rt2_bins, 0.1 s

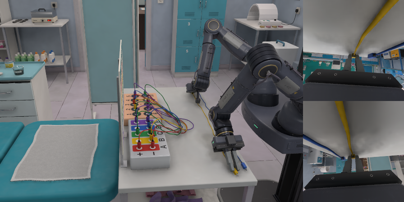R 383 -388 18, 0 -82 -57, 100 0 0, 11. L 384 340 17, -7 82 -57, -100 -8 0, 11. Base. Camera 765 1123 672, -8 -90 -43, -100 8 1

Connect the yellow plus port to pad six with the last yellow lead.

0 130 133 137 128 128 128 255 130 125 137 128 128 128 255 128 128 128
